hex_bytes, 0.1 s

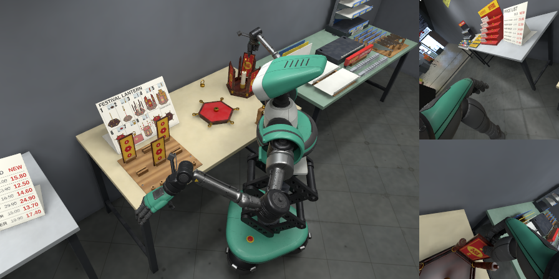R 299 1124 1997, -8 99 -8, 19 9 98, 1, tips 15 38 125, 24 56 125, 6 54 125, -10 43 56, -22 42 51. L -163 992 654, -1 100 0, 94 1 34, 96, tips 15 12 123, 21 -106 124, 4 -106 125, -13 -107 122, -28 -104 102. Base. Camera 1323, 2 69 72, 100 -3 0

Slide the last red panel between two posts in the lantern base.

8017E6818800800800FFF800800800800800800800800800800800800800800800800800800800800800000800800800800800800800800800800800800800800800800800800
